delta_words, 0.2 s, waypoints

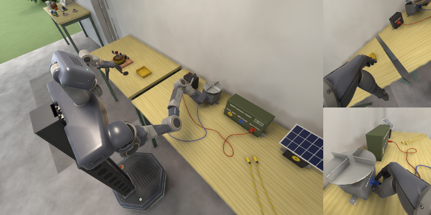R 213 872 767, 47 80 37, 62 0 -78, 7, tips 16 32 124, 16 64 125, 7 45 63, -10 43 56, -22 42 51. L -435 695 911, 0 100 0, -79 0 -61, 96, tips 15 12 123, 21 -106 124, 4 -106 125, -13 -107 122, -28 -104 102. Base. Camera 925, -9 77 63, 99 12 0

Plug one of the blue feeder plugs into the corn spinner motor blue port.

R right 0 tipaway 0 open 8t500494501i500506500m500499507r500498505l500498505 L right 0 tipaway 0 B500500500
